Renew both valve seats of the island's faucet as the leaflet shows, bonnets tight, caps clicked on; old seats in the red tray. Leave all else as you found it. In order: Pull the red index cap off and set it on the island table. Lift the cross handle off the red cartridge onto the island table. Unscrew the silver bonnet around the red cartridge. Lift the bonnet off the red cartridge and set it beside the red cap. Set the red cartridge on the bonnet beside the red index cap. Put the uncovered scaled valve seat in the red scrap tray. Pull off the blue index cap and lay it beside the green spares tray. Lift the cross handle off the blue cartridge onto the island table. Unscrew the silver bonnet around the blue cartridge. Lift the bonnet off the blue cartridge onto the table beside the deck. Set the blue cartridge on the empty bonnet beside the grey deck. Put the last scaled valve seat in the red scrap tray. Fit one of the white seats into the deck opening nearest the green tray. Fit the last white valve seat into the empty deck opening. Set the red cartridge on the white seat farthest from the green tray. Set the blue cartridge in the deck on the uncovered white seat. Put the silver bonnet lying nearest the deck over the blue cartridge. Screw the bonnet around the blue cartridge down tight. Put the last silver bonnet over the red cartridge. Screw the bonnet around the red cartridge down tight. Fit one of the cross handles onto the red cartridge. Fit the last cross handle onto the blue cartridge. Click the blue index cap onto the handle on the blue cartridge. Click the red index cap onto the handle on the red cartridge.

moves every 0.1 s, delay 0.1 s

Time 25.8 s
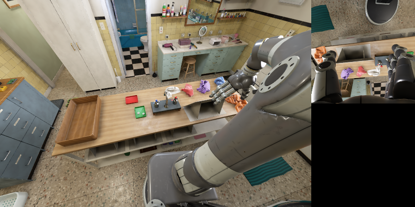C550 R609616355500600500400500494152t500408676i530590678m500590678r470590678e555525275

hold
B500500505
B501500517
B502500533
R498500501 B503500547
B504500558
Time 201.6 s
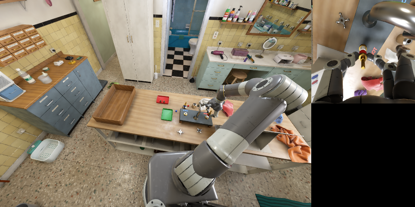C550 R621697381500600500483500599019t500477675i530600675m500519678r470599675e598563310

R499515500
R500512500
R500507499
R500504499
hold
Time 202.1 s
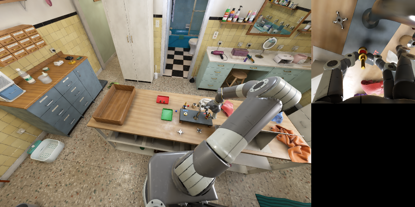C550 R621703381500600500483500599019t500477675i530600675m500519678r470599675e600566313

hold
R500500500
hold
hold
hold
R500501500t500509497m500485495
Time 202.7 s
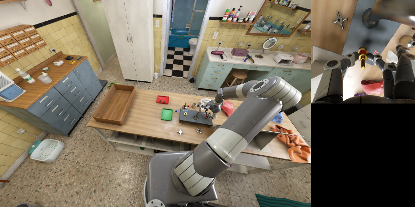C550 R621703381500600500483500599019t500477675i530600675m500519678r470599675e600566313

Rt500502499m500497499
R500502500t500499500m500501500
Rt500498500m500502500
Rt500497500m500503500
R500499500t500494500i500505497m500507500r500505497
R500489500t500492500i500514491m500508500r500514491
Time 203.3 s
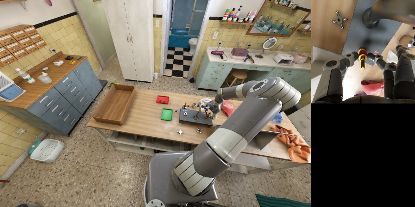C550 R621704381500600500483500599025t500474676i530600675m500523678r470599675e600566313

R500478500t500495500i500519487m500506500r500519487
R500470500t500498500m500502500r500518487
R499464500500499500500i500512491r500513490
R495458504500496500500i500507494
R489454509500494500500i500505496r500504497
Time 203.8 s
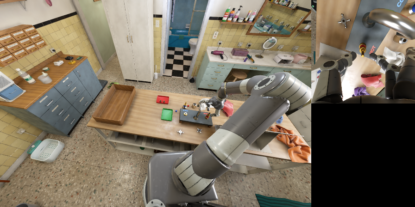C550 R621688382500600500482500598037t500469676i530621660m500529678r470621660e596559309

R480457517499492500500r500502498
R472463524499490500500i500504497r500501499
R467473529499489500500i500502498e488496509
R463481531499487500500
R462490532500486500500i500501499r500505496
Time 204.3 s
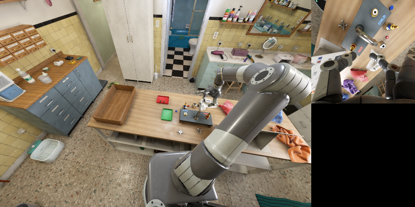C550 R607668393500600500464500593037t500469676i530624658m500529678r470621660e588551308

R460499534500486501500
R460508534500486501500i500503497r500503497
R462515532500486500500
R466524529500486500500
R470532525501487500500
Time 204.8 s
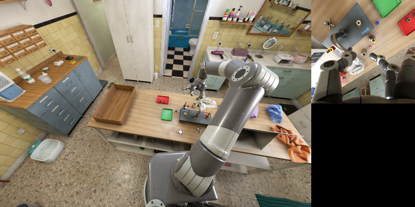C550 R585672412500600499440501580037t500469676i530623659m500529678r470625657e582558322

R478536518501488500500
R487536512501489500500
R493530506501492500500
R497523502501494500500e505513505
R500514500e506509502
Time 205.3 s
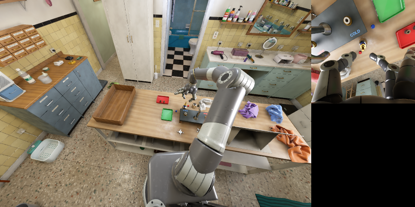C551 R576690419500600499425501566037t500469676i530622659m500529678r470625657e580571334

R501507500
R500503500501500500500
hold
hold
hold
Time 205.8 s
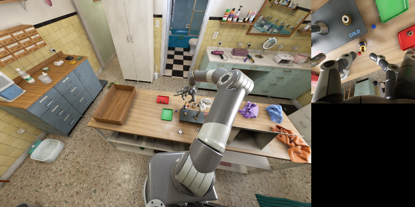C550 R576693419500600500424500565037t500469676i530622659m500529678r470625657e582573335

R500509500
R500519500
R499527500
R499529499
R500527498
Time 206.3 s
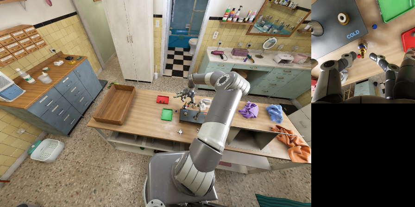C550 R576702419500600500424500565037t500469676i530622659m500529678r470625657e582577337

R500520499
R500513500
R500507500
R500503500
hold
